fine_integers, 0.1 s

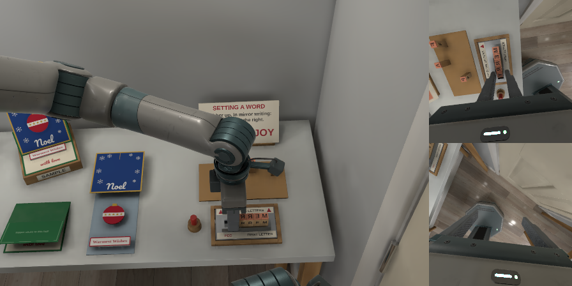R 404 -179 228, 0 0 -100, 0 -100 0, 128. L 557 177 48, 0 0 -100, -44 -90 0, 28. Base. Camera 272 -355 1007, 28 59 -76, 89 -46 -3
40400,-17861,22771,-31413,-3,37,12800,55674,17654,4845,-30570,7134,-2,2793,0,0,0

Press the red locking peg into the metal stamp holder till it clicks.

40380,-17873,22797,-31414,-3,16,12800,55690,17685,4896,-30568,7127,-8,2793,25,0,-5
